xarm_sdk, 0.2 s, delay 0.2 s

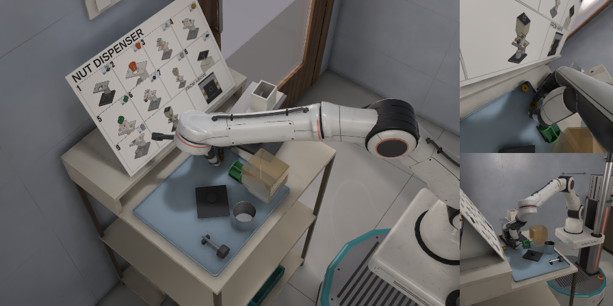R 662 247 28, -11 -5 -99, 42 -91 0, 6, tips 22 47 176, 22 86 178, 10 62 92, -14 59 82, -31 59 74. Camera 114 838 1138, 38 -45 -81, -76 -65 0
arm.set_servo_cartesian([662.0, 246.8, 27.7, -179.7, 6.9, 25.1])
arm.set_gripper_position(39)
arm.move_thumb(21.7, 46.5, 176.3)
arm.move_index(22.0, 86.1, 178.0)
arm.move_middle(9.6, 62.0, 92.3)
arm.move_ring(-14.3, 58.5, 81.6)
arm.move_little(-30.7, 58.7, 74.1)

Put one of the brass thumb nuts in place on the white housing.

arm.set_servo_cartesian([662.3, 247.7, 79.3, -179.8, 6.7, 35.6])
arm.set_gripper_position(0)
arm.move_thumb(22.4, 56.4, 173.8)
arm.move_index(23.2, 76.9, 175.5)
arm.move_middle(9.6, 63.0, 89.9)
arm.move_ring(-14.3, 60.6, 79.1)
arm.move_little(-30.3, 59.0, 73.0)
